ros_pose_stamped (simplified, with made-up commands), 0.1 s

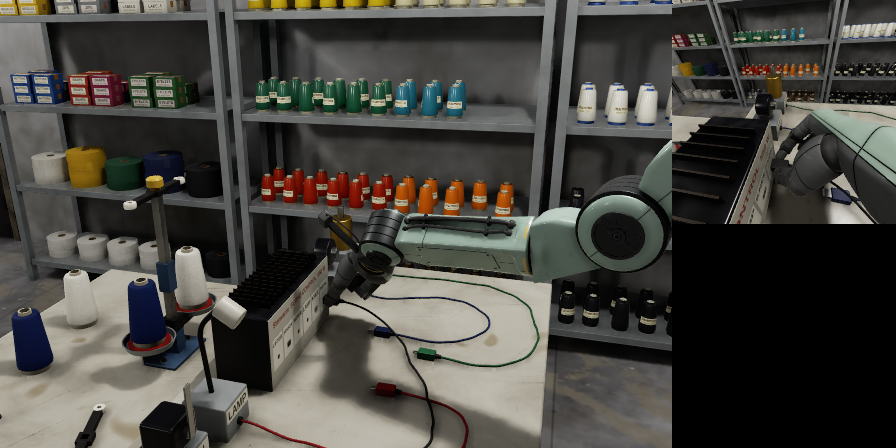R 799 -203 60, 59 4 -80, -2 -100 -7, 1, tips 19 44 147, 27 74 151, 8 54 76, -14 52 67. Camera 317 767 599, 41 -84 -34, -90 -43 -3
pose: {position: {x: 0.7992, y: -0.2030, z: 0.0600}, orientation: {x: -0.949, y: 0.021, z: -0.312, w: 0.028}}
gripper: {position: 0.0009}
thumb: {thumb_x: 0.0186, thumb_y: 0.0441, thumb_z: 0.1475}
index: {index_x: 0.0269, index_y: 0.0740, index_z: 0.1505}
middle: {middle_x: 0.0084, middle_y: 0.0541, middle_z: 0.0756}
ring: {ring_x: -0.0142, ring_y: 0.0521, ring_z: 0.0670}

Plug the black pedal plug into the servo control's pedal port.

pose: {position: {x: 0.8005, y: -0.2026, z: 0.0611}, orientation: {x: -0.948, y: -0.019, z: -0.318, w: 0.020}}
gripper: {position: 0.0000}
thumb: {thumb_x: 0.0198, thumb_y: 0.0520, thumb_z: 0.1450}
index: {index_x: 0.0223, index_y: 0.0623, index_z: 0.1460}
middle: {middle_x: 0.0084, middle_y: 0.0545, middle_z: 0.0752}
ring: {ring_x: -0.0142, ring_y: 0.0521, ring_z: 0.0667}
